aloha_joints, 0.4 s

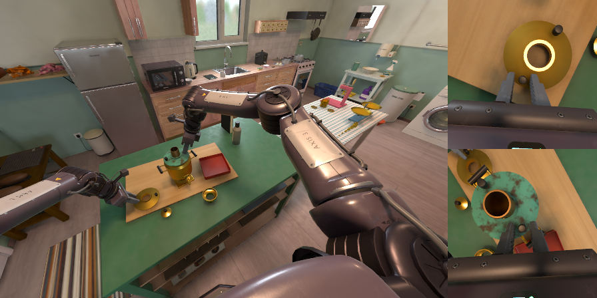R joints 102 18 -117 54 -56 31 -109, 685 -108 203, 16 32 -93, 90 -44 0, 25. L joints 87 26 -122 57 -40 26 -118, 642 177 38, 12 -34 -93, -94 -33 -1, 25. Torso joints 793. Base. Camera 133 -37 681, 66 -33 -67, -44 -90 0
[1.518, 0.456, -2.135, 0.989, -0.699, 0.455, -2.066, 0.23, 1.775, 0.306, -2.040, 0.934, -0.977, 0.539, -1.894, 0.22, 0.793, 0.000, 0.000, 0.000]

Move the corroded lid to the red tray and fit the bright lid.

[1.519, 0.458, -2.135, 0.994, -0.699, 0.454, -2.066, 0.00, 1.774, 0.304, -2.040, 0.933, -0.977, 0.539, -1.894, 0.00, 0.793, 0.000, 0.000, 0.000]
